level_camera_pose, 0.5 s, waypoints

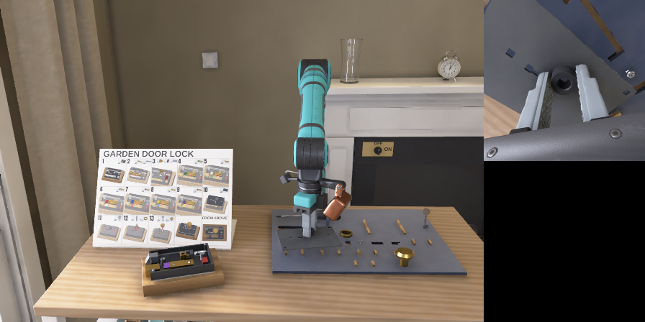R 171 595 1110, 1 100 0, 52 -1 85, 25. Camera 681, -1 33 94, 100 3 0
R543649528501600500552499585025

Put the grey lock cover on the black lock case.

R490646518501600500543499590000
